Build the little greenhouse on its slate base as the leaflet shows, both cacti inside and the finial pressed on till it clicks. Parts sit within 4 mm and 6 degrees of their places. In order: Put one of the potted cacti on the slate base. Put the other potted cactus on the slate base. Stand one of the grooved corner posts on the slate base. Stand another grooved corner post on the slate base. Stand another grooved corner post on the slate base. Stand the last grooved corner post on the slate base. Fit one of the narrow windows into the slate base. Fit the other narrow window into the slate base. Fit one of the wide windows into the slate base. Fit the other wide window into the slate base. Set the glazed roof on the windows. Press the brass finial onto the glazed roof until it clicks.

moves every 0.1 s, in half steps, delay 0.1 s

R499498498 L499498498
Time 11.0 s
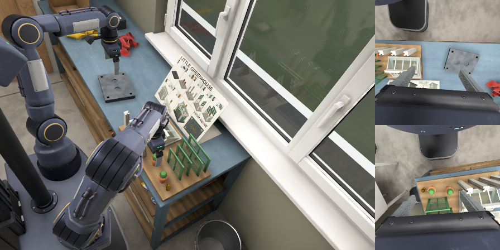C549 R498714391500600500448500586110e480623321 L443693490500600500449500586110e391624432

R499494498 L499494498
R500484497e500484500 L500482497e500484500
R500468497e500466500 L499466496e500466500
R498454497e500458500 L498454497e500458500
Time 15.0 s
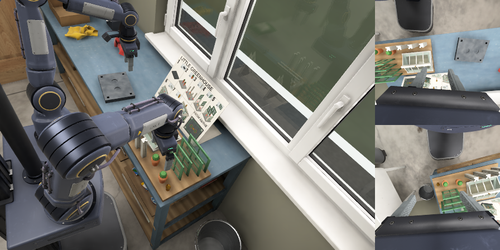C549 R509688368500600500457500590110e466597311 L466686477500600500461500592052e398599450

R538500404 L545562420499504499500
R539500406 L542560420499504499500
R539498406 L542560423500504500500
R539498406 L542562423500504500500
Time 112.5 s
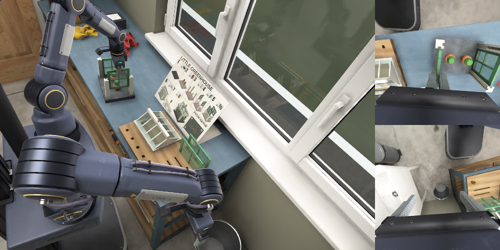C549 R532688315500600500457500590110e461597302 L444731517500600500461500592005e416615472

L499560499
L499542499
L499526499
L499512499
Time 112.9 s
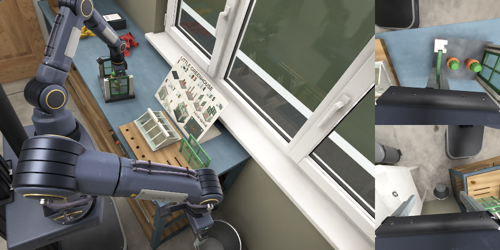C549 R532688315500600500457500590110e461597302 L444741517500600500461500592005e419620477

L499502499
hold
hold
L499500499500500500517
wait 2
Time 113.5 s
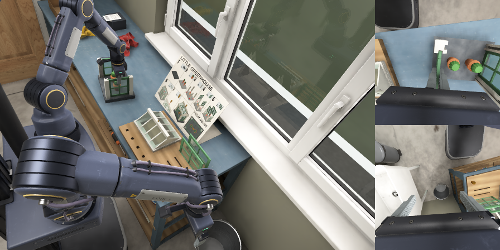C549 R532688315500600500457500590110e461597302 L444742517500600500461500592011e419620477

hold
hold
L499498499
L499488499
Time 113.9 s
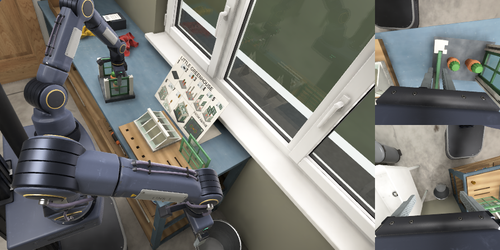C549 R532688315500600500457500590110e461597302 L444742517500600500461500592022e419620477

L499468499
L501442496
L506418492500498500500
L522424473500488500500
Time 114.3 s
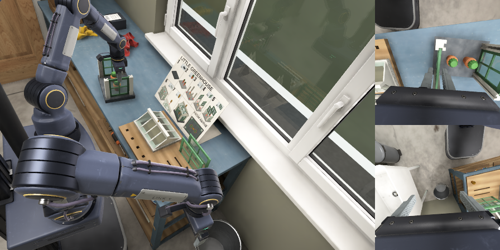C549 R532688315500600500457500590110e461597302 L445730517500600500460500592022e416614472

L547456448500476500500
L567482429500466500500
L572494424500464500500
L570500426500464500500
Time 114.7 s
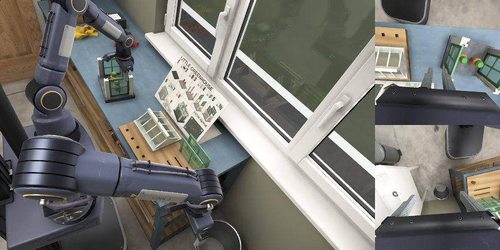C549 R532688315500600500457500590110e461597302 L458724503500600501441500580022e420609464

L570500426500464500500
L572500424499466499500
L573498423499464499500
L573500423500464500500
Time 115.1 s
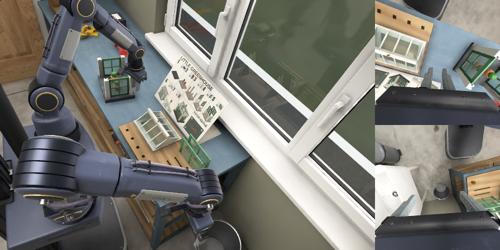C549 R532688315500600500457500590110e461597302 L474725487500600500421500562022e430608456

L572498424500464500500
L572498424499464499500
L570500426499464499500
L572500424500464500500
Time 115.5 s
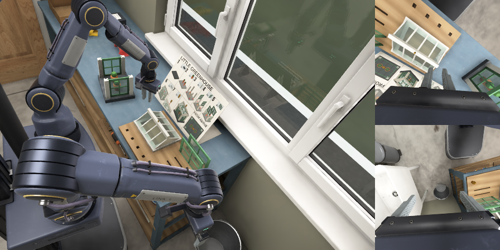C549 R532688315500600500457500590110e461597302 L490725470500600500408500538022e441609447

L572498424500464500500
L572498424499464499500
L572500424499464499500
L572500424500464500500
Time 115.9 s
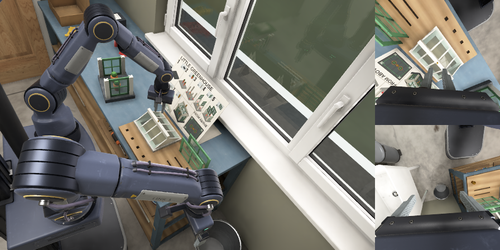C549 R532688315500600500457500590110e461597302 L506725453500600500401500511022e452612435

L570500426500464500500
L572498424500464497500
L570498429500466497500
L572498427499466499500
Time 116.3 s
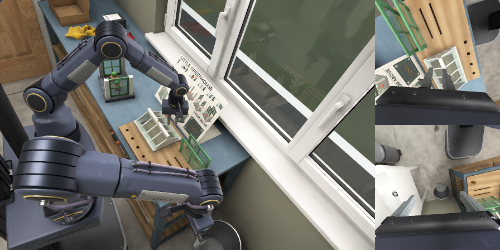C549 R532688315500600500457500590110e461597302 L522724437500600500401500484022e461618422

L572500424500464500500
L572500424500464500500
L570500426499464499500
L566508433500466497500
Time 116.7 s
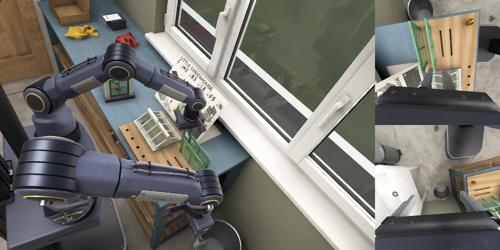C549 R532688315500600500457500590110e461597302 L539725420499600500409499458022e470629411

L560522438500470497500
L542536457499480499500
L516544485500492500500
L501536499
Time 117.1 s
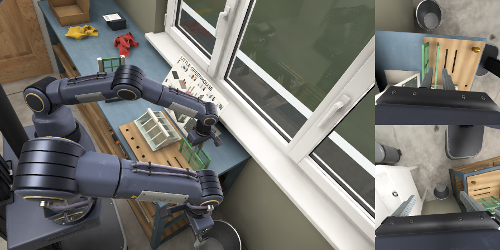C549 R532688315500600500457500590110e461597302 L548732411499600500417500444022e476642406

L497516500
L496502501499500499500
hold
hold
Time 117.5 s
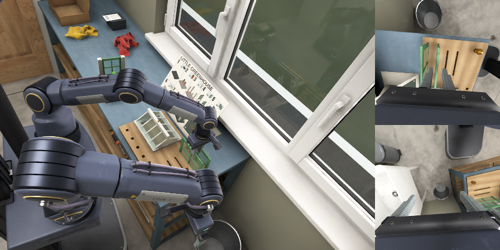C549 R532688315500600500457500590110e461597302 L548734411500600500417500444022e477642406

hold
hold
L497498503
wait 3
L497520503
L499544504
